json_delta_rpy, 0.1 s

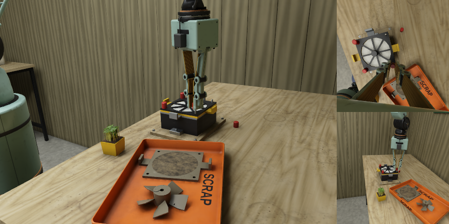R 368 -590 126, 0 0 -100, -37 -93 0, 16. Base. Camera -371 -1000 408, 77 53 -35, 55 -83 -5

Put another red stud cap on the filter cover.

{"arm": {"position": {"x": 0.0, "y": -0.5, "z": -2.0}, "grip": 0.00}}
